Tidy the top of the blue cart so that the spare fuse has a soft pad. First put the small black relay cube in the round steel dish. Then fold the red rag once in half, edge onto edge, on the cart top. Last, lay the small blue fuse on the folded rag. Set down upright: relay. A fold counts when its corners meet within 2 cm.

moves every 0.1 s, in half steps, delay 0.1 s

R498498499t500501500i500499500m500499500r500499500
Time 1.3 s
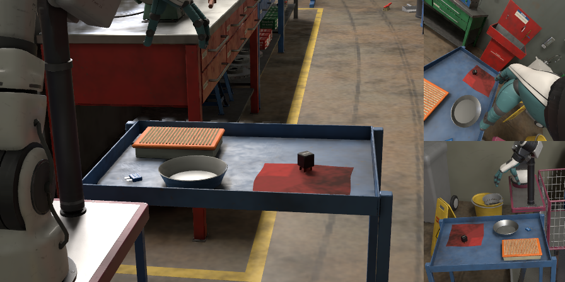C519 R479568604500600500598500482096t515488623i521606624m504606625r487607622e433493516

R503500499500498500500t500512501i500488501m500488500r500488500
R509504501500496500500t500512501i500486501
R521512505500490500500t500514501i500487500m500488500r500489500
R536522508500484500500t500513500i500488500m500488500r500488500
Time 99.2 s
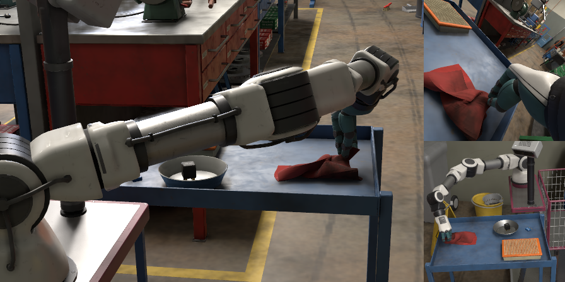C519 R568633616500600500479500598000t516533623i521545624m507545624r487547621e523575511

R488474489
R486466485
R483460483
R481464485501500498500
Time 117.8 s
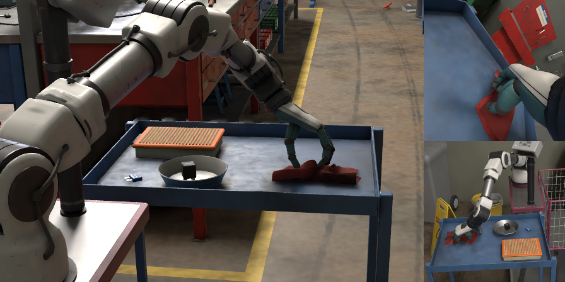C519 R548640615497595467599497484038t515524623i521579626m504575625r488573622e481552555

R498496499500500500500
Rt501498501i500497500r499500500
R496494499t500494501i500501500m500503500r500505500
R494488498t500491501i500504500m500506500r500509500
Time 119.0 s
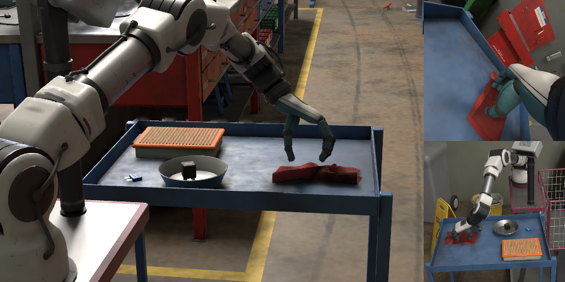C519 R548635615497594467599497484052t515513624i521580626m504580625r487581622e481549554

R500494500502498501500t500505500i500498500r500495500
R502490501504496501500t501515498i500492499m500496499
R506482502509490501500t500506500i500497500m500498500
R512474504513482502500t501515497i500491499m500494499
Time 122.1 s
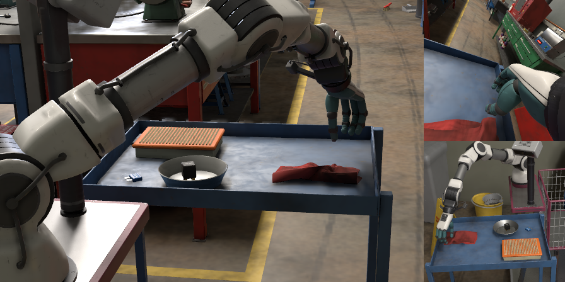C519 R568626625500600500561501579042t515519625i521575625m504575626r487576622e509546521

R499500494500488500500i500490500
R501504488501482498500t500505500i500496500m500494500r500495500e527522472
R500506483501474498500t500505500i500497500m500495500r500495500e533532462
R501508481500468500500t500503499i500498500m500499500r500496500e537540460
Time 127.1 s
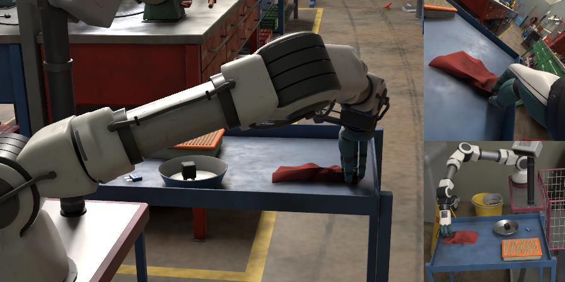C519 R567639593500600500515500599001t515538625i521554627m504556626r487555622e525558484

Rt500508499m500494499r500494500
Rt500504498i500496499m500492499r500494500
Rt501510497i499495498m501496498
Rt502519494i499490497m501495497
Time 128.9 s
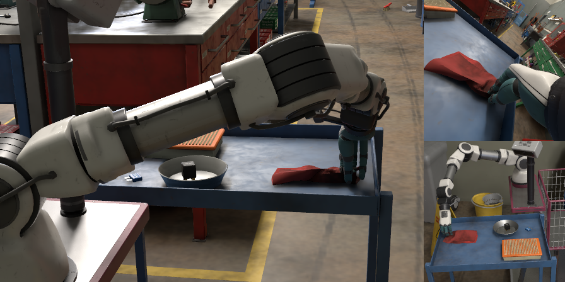C519 R566638593500600500515500599000t515538626i524550626m505554626r487547622e525557484

R489460512
R487456515
R486456517
R484458520
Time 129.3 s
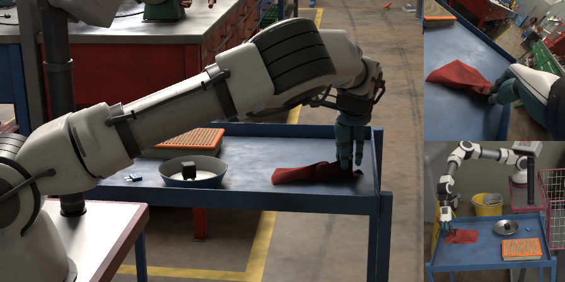C519 R564630596500600500515500599000t515538626i524550626m505554626r487547622e523552486

R485460521
R483460525
R483462525
R482462526
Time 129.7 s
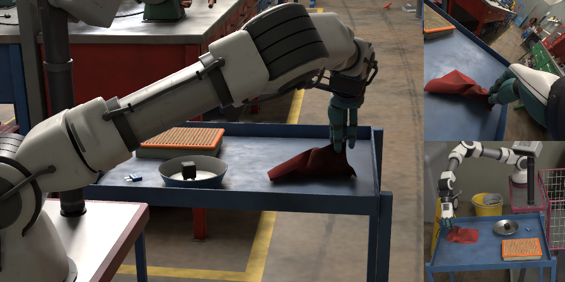C519 R561622601500600500514500599000t515538626i524550626m505554626r487547622e521548490

R485466526e496496517
R488472521e498500513
R490480515e498498510
Re498498506
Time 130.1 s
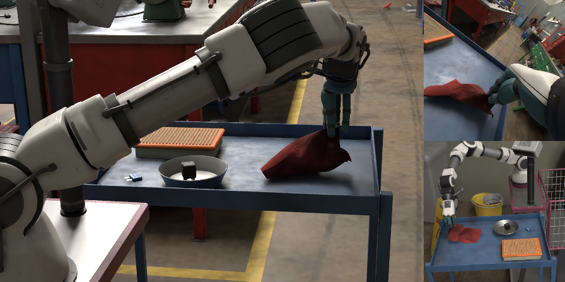C519 R559616606500600500515500599000t515538626i524550626m505554626r487547622e520547493

hold
hold
hold
hold
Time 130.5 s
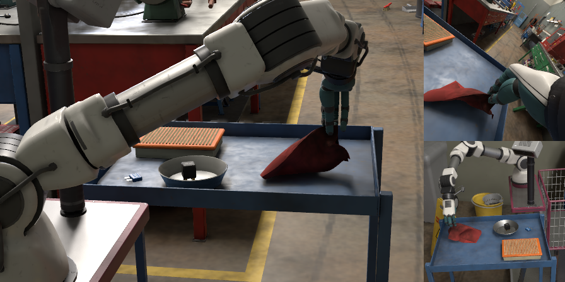C519 R559616606500600500515500599000t515538626i524550626m505554626r487547622e520546493

hold
hold
hold
hold
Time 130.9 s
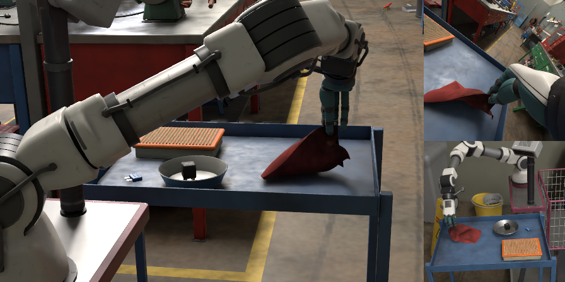C519 R559616606500600500514500599000t515538626i524550626m505554626r487547622e520546493

hold
hold
hold
hold
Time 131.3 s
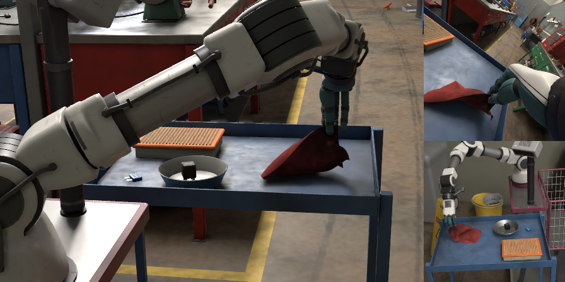C519 R559616606500600500514500599000t515538626i524550626m505554626r487547622e520546493

hold
R497498491
R495502479500502500500
R493512461500506500500
R492520445500510500500
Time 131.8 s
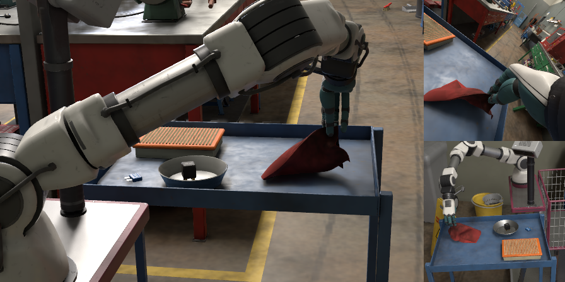C519 R558617603500600500516500599000t515538626i524550626m505554626r487547622e519544489

R494530435500510500500
R495540433500512500500
R496550439500512500500
R497552444500512500500
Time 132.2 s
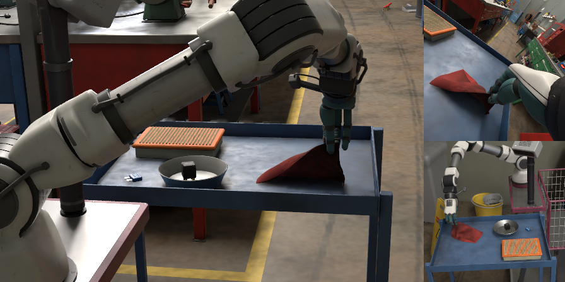C519 R557625590500600500524500597000t515538626i524550626m505554626r487547622e518539480

R501552452500512500500
R502550458500510500500
R501536471500508500500
R500522483
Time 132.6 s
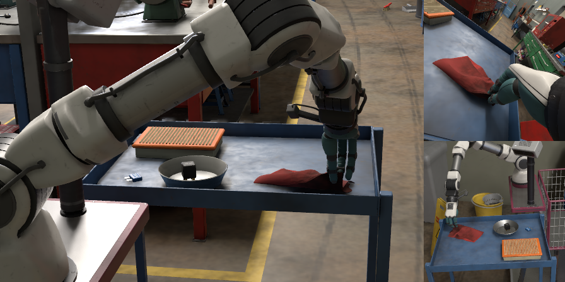C519 R558636580500600501531500595000t515538626i524550626m505554626r487547622e517537478

R497510493
R499502497
hold
hold
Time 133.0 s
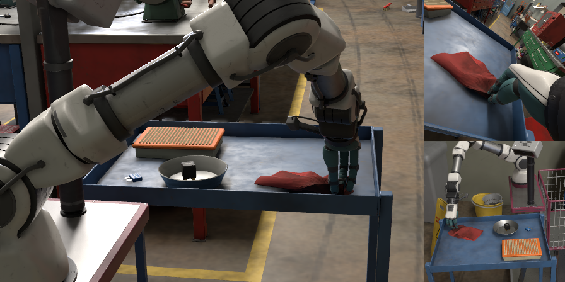C519 R558638579500600500532500595000t515538626i524550626m505554626r487547622e517537478

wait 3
R499500502
hold
hold
R497496501
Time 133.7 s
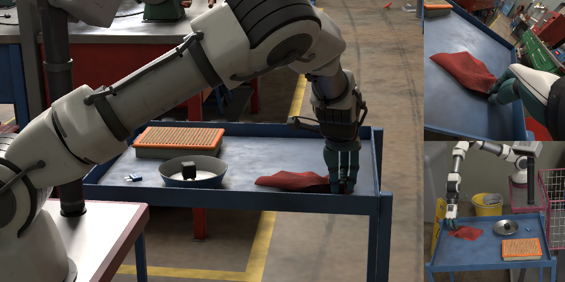C519 R558639579500600500532500595000t515538626i524550626m505554626r487547622e517538478

hold
Rt502525490i495487495m500492496r500501500
Rt501513495i497497498m499499498r500507500
Rt500498498i498507500m499506499r500510500
Rt501493498i500512500m499509499r500513500
Rt501492499i499513500m500508500r500508500
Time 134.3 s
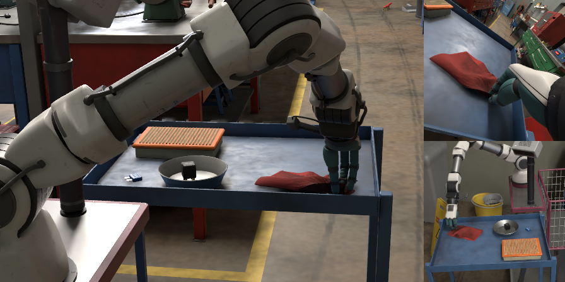C519 R558639579500600500532500595003t514538625i521555626m504557625r487555622e517538478

Ri500507500r500506500
Rt500498500i500501499m500501500
Ri500498500
R498494499t500498500i500501500m500502500r500502500
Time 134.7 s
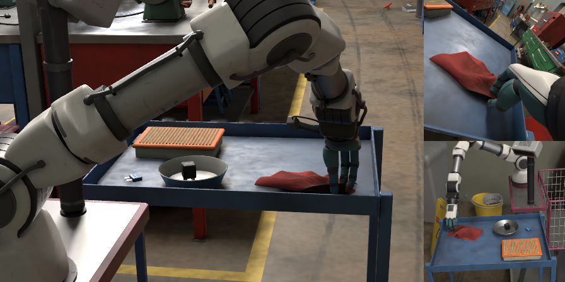C519 R558639579500600500532500595017t515531624i521563625m504563625r487563622e517538478

R498486499m500502500
R498476499
R498466499
R499462502t500499500i500501500m500501500r500501500
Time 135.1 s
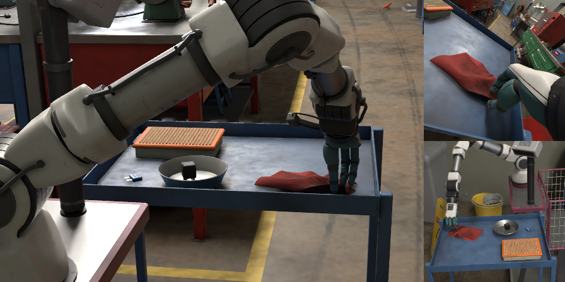C519 R558636579500600500532500595021t515529624i521565625m504565625r487565622e516536476

R500462507500498500500
R504468522500492500500r500501500
R511480540500484500500e528550505
R517486556500478500500e536570518
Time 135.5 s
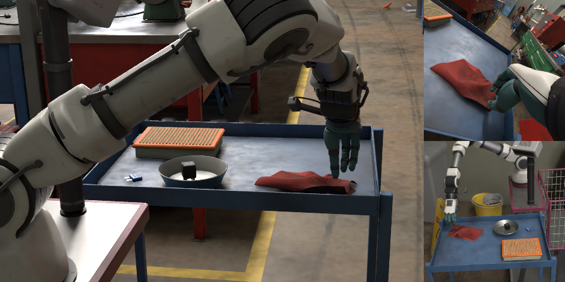C519 R559629582500600500529500596022t515528624i521565625m504566625r487566622e518539476

R522488564500476500500e535574534
R520488562500478500500e527568545
R519490557500480500500
R514490544498482499500
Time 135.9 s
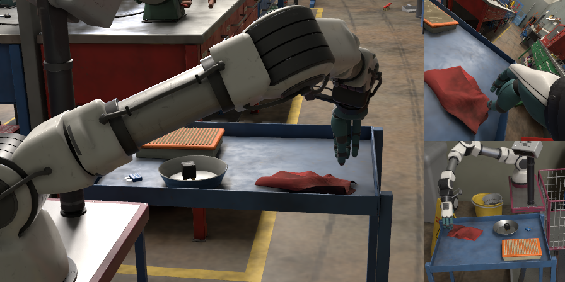C519 R564627595499600500512500599022t515528624i521565625m504566625r487566622e524553485

R507492529500488500500
R503494517501494498500
hold
hold
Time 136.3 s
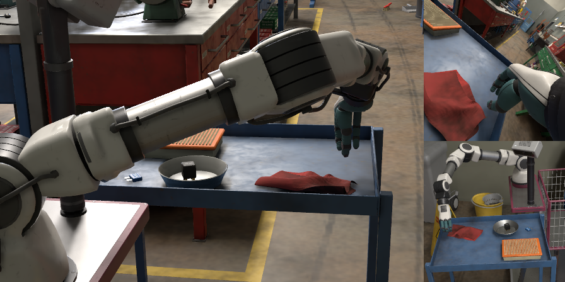C519 R565626600500600500505500600022t515528624i521565625m504566625r487566622e525557489

R498498499500500500500
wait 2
R497496501
hold
R497494501
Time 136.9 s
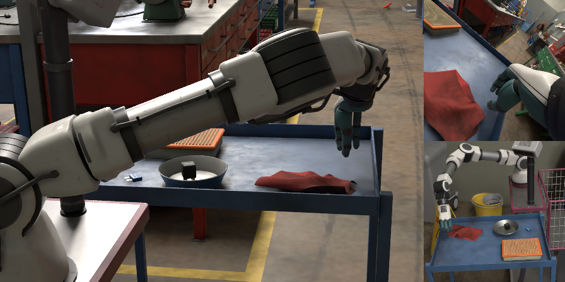C519 R565626600500600500505500600022t515528624i521565625m504566625r487566622e525557489

hold
hold
hold
R498498499500504500500t500502500i500498500m500499500r500499500
R499498497500508500500t501507499i500496499m500498499
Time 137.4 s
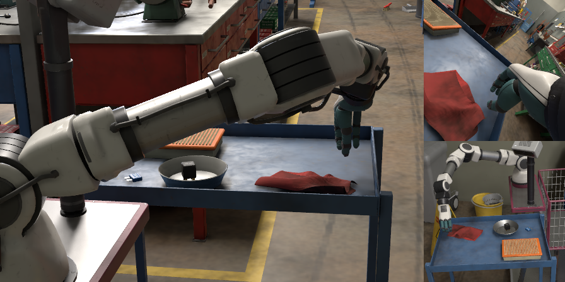C519 R565626600500600500506500600022t515529624i521565625m504566625r487566622e524557489

R498498496500516500500t500502500i500498500m500499500
R498498496500522500500t500499500i500501500
R497498493500530500500t500497501
R497498493500534500500
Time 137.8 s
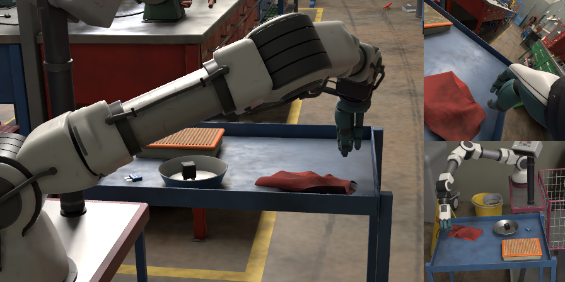C519 R566626599499600500522500598019t515530624i521564625m504565625r487565622e522550489

R497498493500536500500
R497500493498536499500
R498500492499536497500e461442531
R498498492501536498500
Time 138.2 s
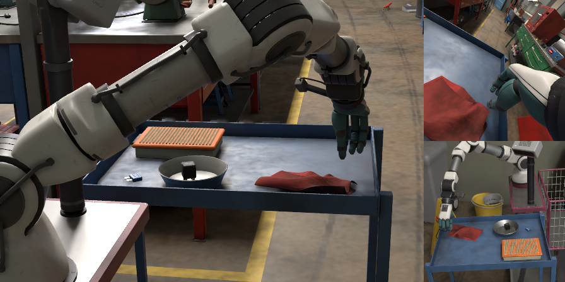C519 R565627598500600500547500589020t515529625i521564625m504565625r487565622e514537495

R498498492500536500500
R497498493500536500500
R497498493500538500500
R498498492498538499500
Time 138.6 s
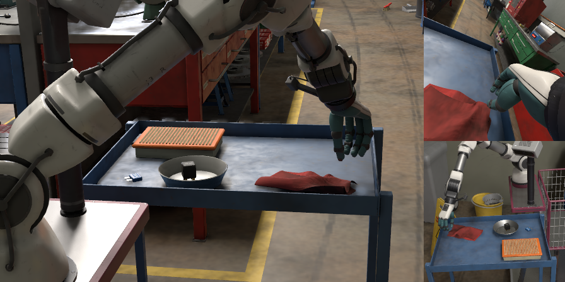C519 R565627596499600500569500573020t515529625i521564625m504565625r487565622e504526505

R498498492498536499500
R497498493498536499500
R497500493500538500500
R497500493500538500500
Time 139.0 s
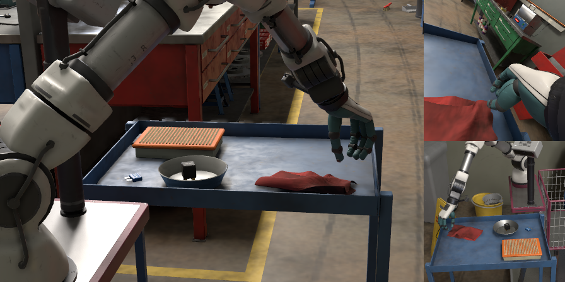C519 R565627595499600500586501551020t515529625i521564625m504565625r487565622e493521517

R497500493498536499500
R497500493498536499500
R497498493499536497500
R498500492499536497500
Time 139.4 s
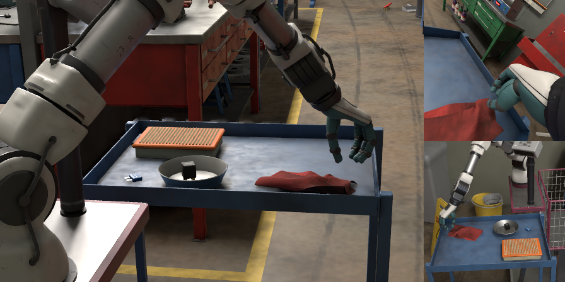C519 R565628593500600500596500527020t515529625i521564625m504565625r487565622e485521526

R499500494500536500500
R499502494500538500500e493514524
R497502493498536499500
R497502493498536499500
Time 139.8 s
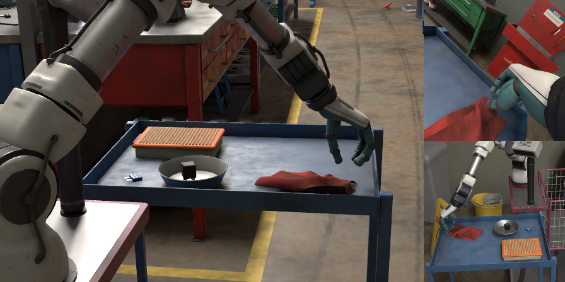C519 R566629592500600500600500500020t515529625i521564625m504565625r487565622e483523532

R498500496500536500500
R498504492499536502500
R499508487501536503500
R500514486502536504500
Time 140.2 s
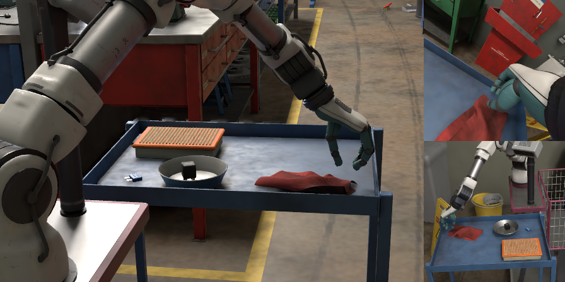C519 R566630590499600501596501473020t515529625i521564625m504565625r487565622e482527537

R500516486501530506500
R500514490499526504500
R500508493501520503500
R501504496502512501500
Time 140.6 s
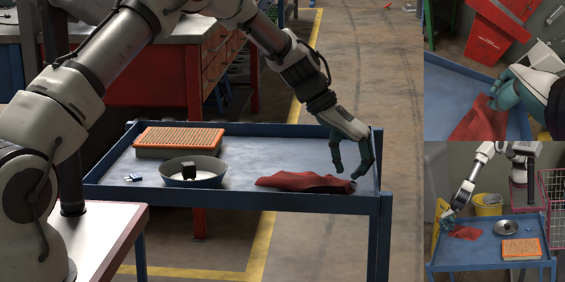C519 R566634588496600502589504454020t515529625i521564625m504565625r487565622e484531539

hold
R498498499
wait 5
R499498497
hold
hold
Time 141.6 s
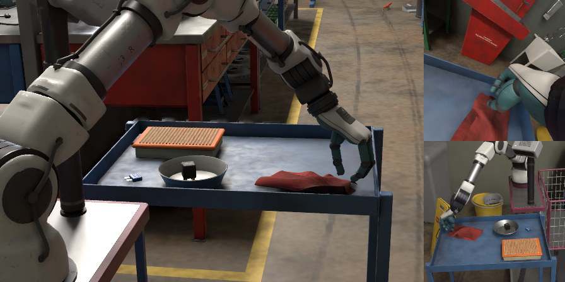C519 R566635588496600502588505453020t515529625i521564625m504565625r487565622e484532539

hold
R496500499
R496506499
R494514501498500499500
R496518502
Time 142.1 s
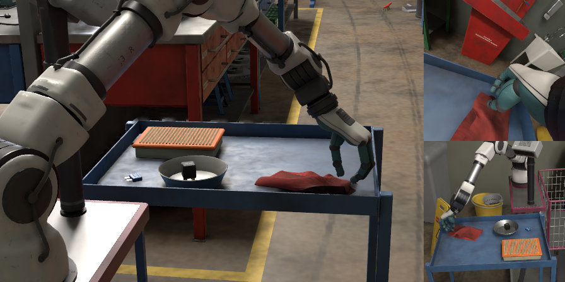C519 R566636588496600502588505453020t515529625i521564625m504565625r487565622e484532540

R493514503
R494506501
hold
R497498501
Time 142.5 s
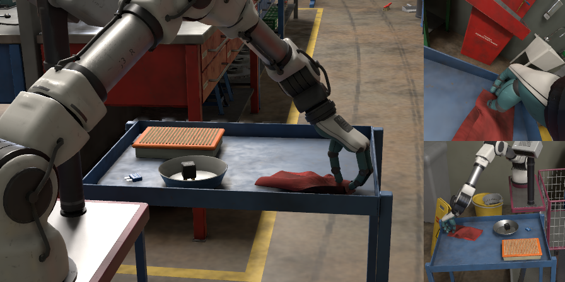C519 R565639588496600502588504453020t515529625i521564625m504565625r487565622e484534541

hold
hold
R498498499504500508500
R500500500510500514500
R501498498508500510500
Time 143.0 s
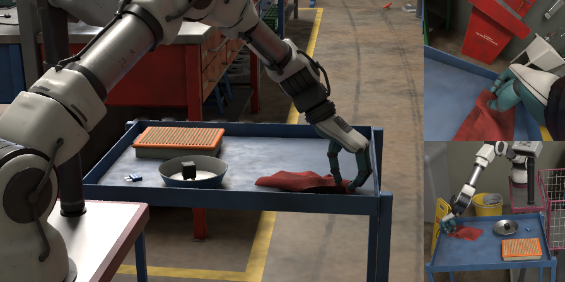C519 R565639589493600504588508453020t515530625i521564625m504565625r487565622e487534539

hold
hold
Rt500503500i500496500m500496500r500496500
Rt500506498i500498499m500498499r500494500
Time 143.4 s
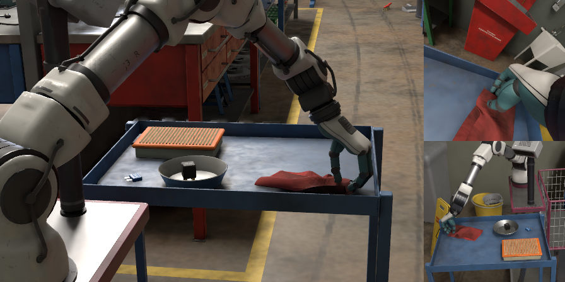C519 R565640589490599506588512453018t515530625i521563625m504564625r487564622e488534538

Rt500503500i500497500m500497500r500497500
Rt500506499i500498500m500499500r500496500
Rt501512496i499494498m500497499
Rt500502500i500499500m500499500r500496500
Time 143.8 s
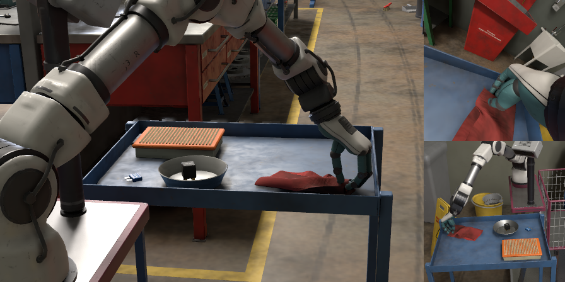C519 R565640589490599506588512453006t516539623i521559624m504561625r487558622e488534538

Rt499494502i500502501r500503500
R498496499t499492502
R498494499t500501501i500496500m500496500r500494500
Rt500505500m500495500r500494500
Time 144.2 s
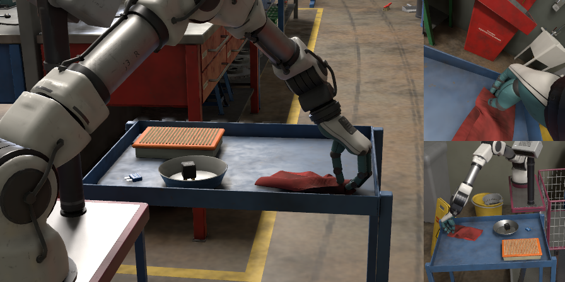C519 R565639589490599506588512453011t515534625i521560625m504560625r487559622e488534538

Rt500506500i500495500m500495500r500493499
Rt500506500i500496500m500495500r500494499
Rt500506500i500495500m500495500r500494500
Rt500508500i500494500m500494500r500495500
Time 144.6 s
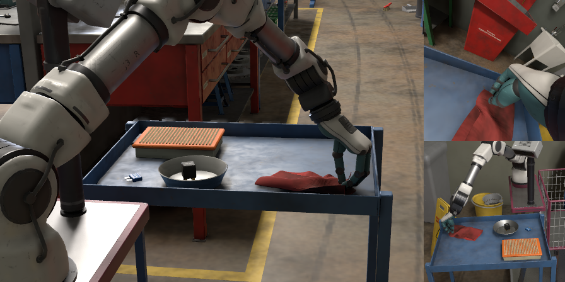C519 R565639589490599506588512453002t515538626i521556626m504554626r487550622e488534538

Rt500504499i500492499m500494500
Rt501506498i500494498m500498499
Rt502518495i499488496m501495498
Rt503527492i498485495m501493497
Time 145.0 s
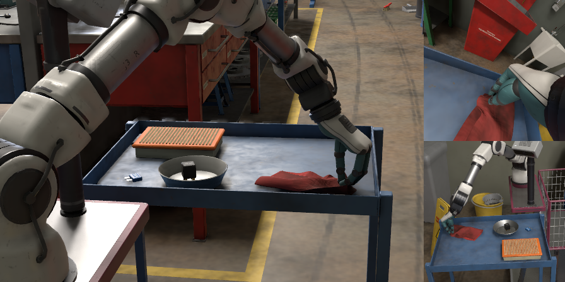C519 R565639589490599506587512453000t514538626i522554627m504550625r487547621e488533538

Rt503531489i497482493m501492497
Rm501492496
Rt504531488i500482493
hold
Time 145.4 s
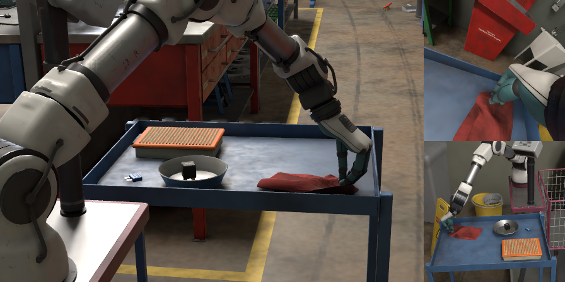C519 R565639589490599506588512453000t514539626i517553626m505547625r487547621e488533538

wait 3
R497496498
R497490498501500503500
R496484495503500507500
R495480489504500508500
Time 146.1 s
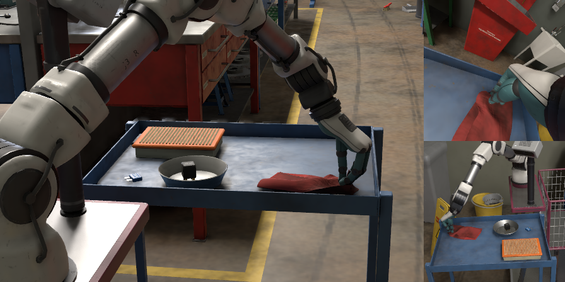C519 R565638588488599506587513453000t514539626i518554626m505546624r487547621e488532537

R494482488506500509500
R494488488506500509500
R495492494503500507500
hold
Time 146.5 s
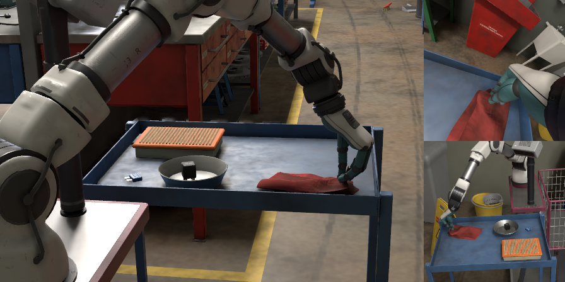C519 R564635586482598510586521454000t514539626i518554626m505546624r487547621e490530533

hold
hold
hold
hold
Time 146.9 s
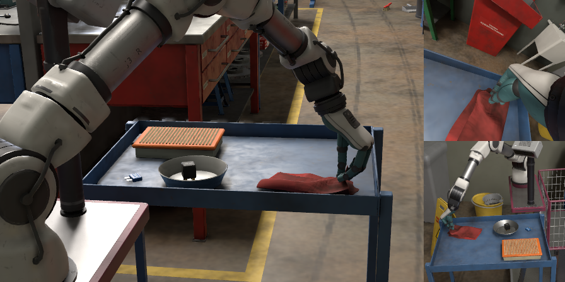C519 R564635586481598510586521454000t514539626i518554626m505546624r487547621e490530533

R493496493502500501500
R486498485502500504500
R484502481502500504500
R485510483502500504500
R491512489
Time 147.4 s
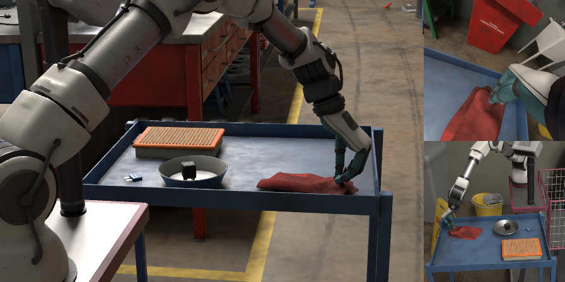C519 R561636584479597511586524454000t514539626i518554626m505546624r487547621e490528530

R496510492
R498506496
hold
hold
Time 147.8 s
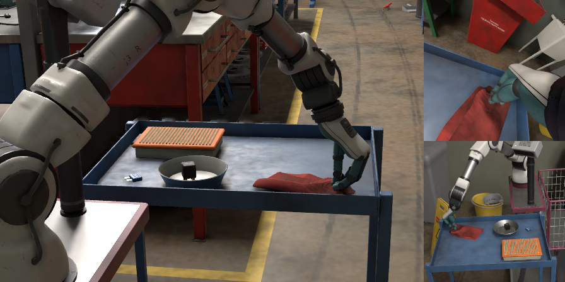C519 R561638582478597511585524454000t514539626i518554626m505546624r487547621e490528530

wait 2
R497494501498500496500
R496492499497500493500
R495492494497500493500
R494494488
